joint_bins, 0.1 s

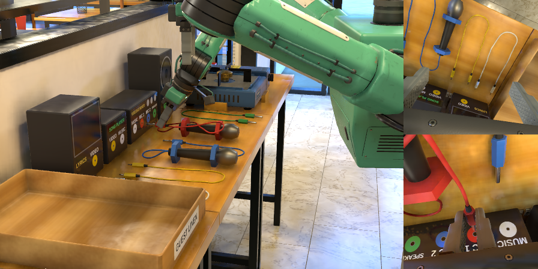R joints -49 138 28 118 65 -44 94, 603 -310 48, 49 -9 -87, 20 98 1, 13. L joints 117 15 -88 93 -63 97 -99, 500 -24 302, 0 0 -100, 0 100 0, 110. Torso joints 449. Base. Camera 397 1293 541, 5 -95 -31, -100 -5 0

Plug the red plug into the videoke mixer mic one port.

127 128 128 126 129 129 126 0 128 128 128 128 128 128 128 255 128 128 128 128
